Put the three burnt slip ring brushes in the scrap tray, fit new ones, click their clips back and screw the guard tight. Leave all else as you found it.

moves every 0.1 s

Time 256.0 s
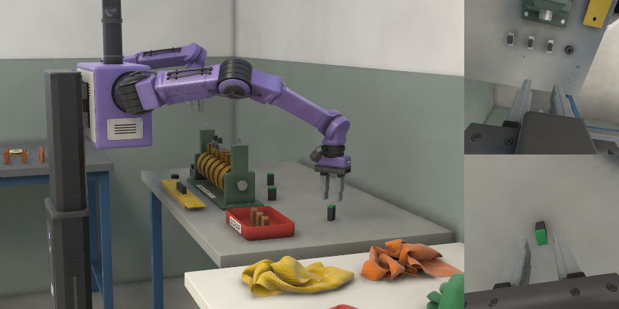C510 R573618726500600500416500554034e501528699 L465571887500600500405500470029e384528907

R500505499
R499511499499499500500
R499516499
R499518499500499500500
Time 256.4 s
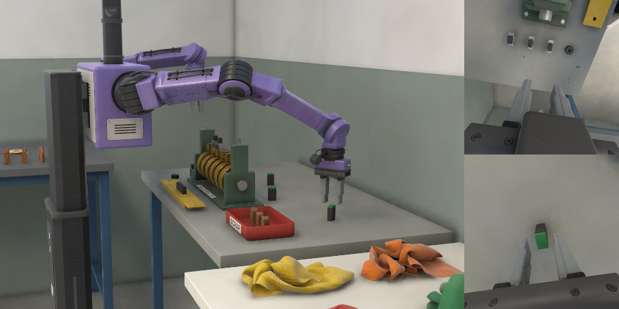C510 R573621725500600500415500553034e502529700 L465571887500600500405500470029e384528907

R500515500
R500511500
R500505500
hold
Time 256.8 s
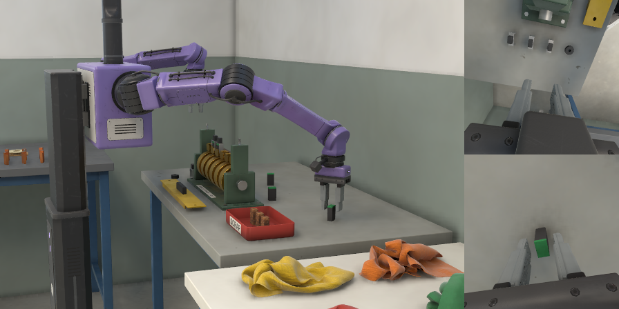C510 R573626725500600500415500553034e502532701 L465571887500600500405500470029e384528907

hold
R500500500500500500478
hold
hold
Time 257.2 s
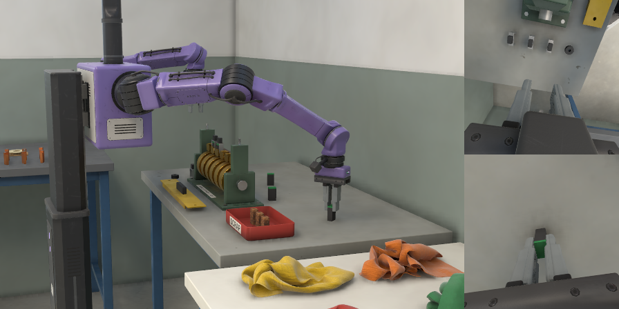C510 R572626725500600500415500553015e502532701 L465571887500600500405500470029e384528907

hold
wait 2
R500492500
R498483502500499500500
R490470508500497500500
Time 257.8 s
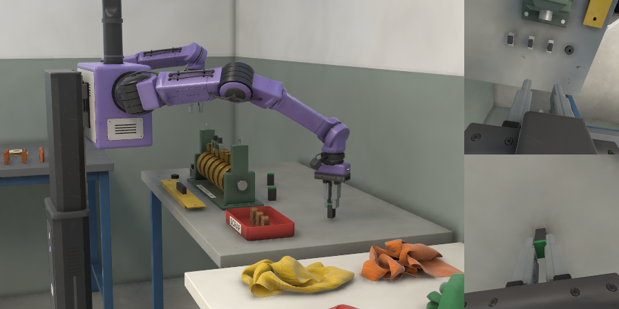C510 R572623726500600500415500552015e502530700 L465571887500600500405500470029e384528907

R480460516500494500500e490471485
R469456526500490500500e487468483
R461457533500488501500e485468485
R457459536500486501500e485469489
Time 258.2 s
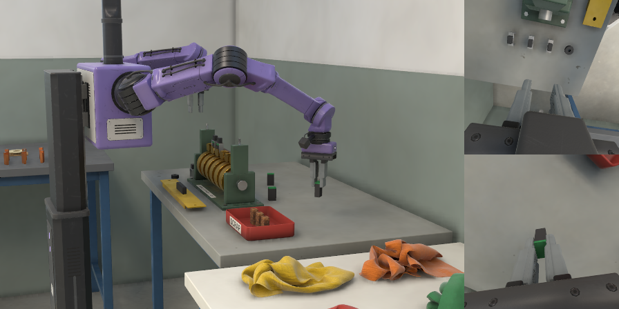C510 R564610733501600500410501544015e498519695 L465571887500600500405500470029e384528907

R456460537500486501500e486471492
R456460537500486501500e486473495
R455460538500486501500e487475498
R455460538500486501500e488476501
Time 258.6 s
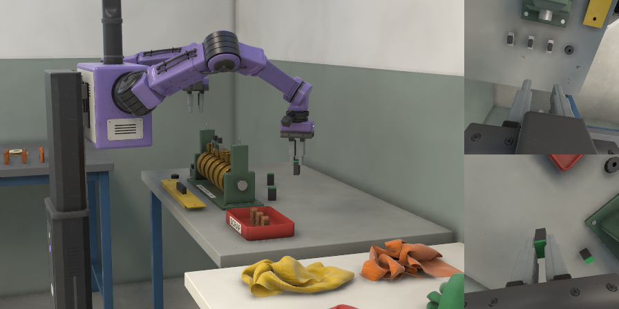C510 R549596747501600500404500528015e492509692 L465571887500600500405500470029e384528907

R455460538499485500500e489476504
R456460538500485500500
R456461538500486501500
R455462538500486501500
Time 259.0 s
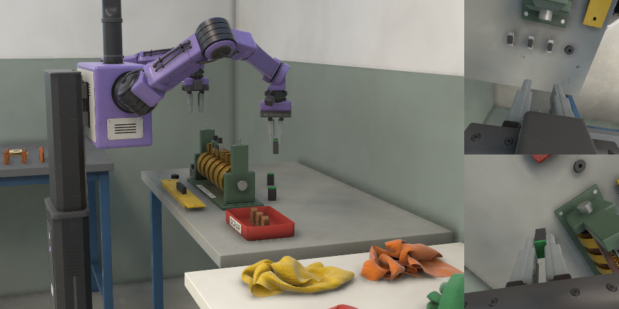C510 R531580762501600500400501509015e488501694 L465571887500600500405500470029e384528907

R454464539500485501500
R452472541500484501500e493482518
R450481543500484501500e496486522
R448491544500483500500e499489527
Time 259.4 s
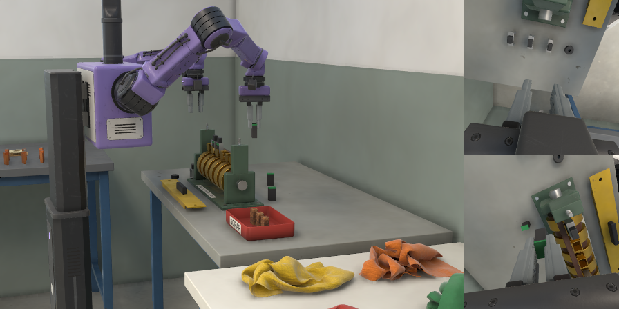C510 R517571775500600500400500492015e486494700 L465571887500600500405500470029e384528907

R449499544500484500500
R454507539500485500500
R462516533501488501500
R474528522501492501500
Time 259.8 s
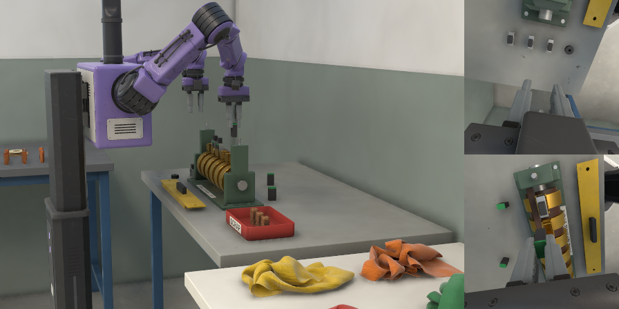C510 R500574790501600499404500473015e486490711 L465571887500600500405500470029e384528907

R485536513501495501500
R493536506e512512513
R498527502
R499515501
